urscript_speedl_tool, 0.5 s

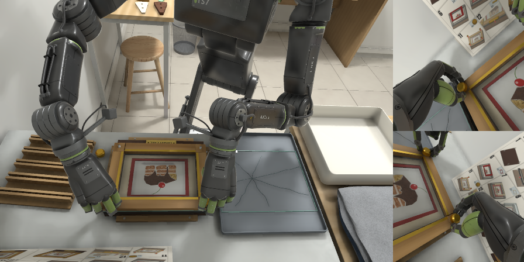R -158 595 293, 1 100 0, 67 0 -75, 22, tips 15 28 125, 24 65 126, 6 65 126, -10 40 66, -21 39 60. L 76 594 306, -1 100 0, 10 0 99, 21, tips 14 -29 125, 24 -65 126, 6 -65 125, -10 -40 66, -21 -39 60. Base. Camera 1452, 7 75 66, 100 -9 0

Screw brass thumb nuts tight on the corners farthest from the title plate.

speedl(in_tool([0.000, -0.002, 0.001, 0.01, 0.00, 0.23]), a=5) # right
rq_move(250) # right
set_thumb([0.003, 0.029, -0.010]) # right
set_index([-0.002, -0.022, -0.004]) # right
set_middle([0.000, -0.012, -0.007]) # right
set_ring([0.000, 0.000, -0.004]) # right
set_little([0.000, 0.000, -0.004]) # right
speedl(in_tool([0.000, -0.001, 0.001, 0.00, 0.00, 0.23]), a=5) # left
rq_move(251) # left
set_thumb([0.002, -0.035, -0.010]) # left
set_index([-0.003, 0.009, -0.005]) # left
set_middle([0.000, 0.009, -0.006]) # left
set_ring([0.000, 0.000, -0.007]) # left
set_little([0.002, 0.000, -0.006]) # left
set_base([0.000, 0.000, 0.000])
